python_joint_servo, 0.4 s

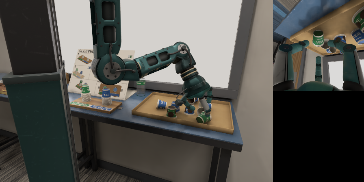R joints -5 -9 113 -32 -89 -63, 432 -12 77, 52 14 -84, 19 94 27, 61, tips 0 -39 152, 33 19 152, -34 19 152. Torso joints 745. Base. Camera -27 -532 356, 31 90 -31, 94 -33 -1
arm.servo_j([-0.092, -0.150, 1.979, -0.551, -1.557, -1.101])
arm.gripper.move(0.061)
arm.move_thumb(0.000, -0.039, 0.152)
arm.move_index(0.033, 0.019, 0.152)
arm.move_middle(-0.034, 0.019, 0.152)
torso.move(0.745)
base.move(0.000, 0.000, 0.000)

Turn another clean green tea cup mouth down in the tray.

arm.servo_j([-0.100, -0.108, 1.881, -0.566, -1.534, -1.034])
arm.move_index(0.033, 0.020, 0.152)
arm.move_middle(-0.034, 0.020, 0.152)
